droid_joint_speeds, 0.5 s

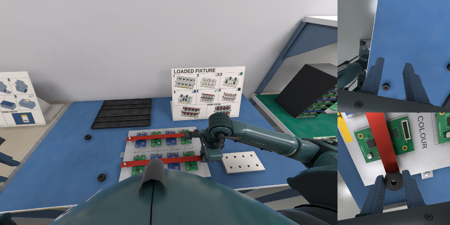R joints 39 50 -61 134 -121 101 166, 296 -177 65, 0 0 -100, 100 -6 0, 28. L joints 110 108 -103 128 -91 99 -71, 262 447 188, 0 0 -100, 100 -2 0, 32. Torso joints 458. Base. Camera 109 -8 537, 70 -7 -72, -10 -99 0

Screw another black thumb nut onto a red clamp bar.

[0.12, 0.01, 0.01, 0.05, 0.14, 0.06, -0.37, 0.63, -0.16, -0.63, -0.10, -0.41, 0.03, -0.31, 0.82, 0.62, 0.000, 0.000, -0.001, 0.001]
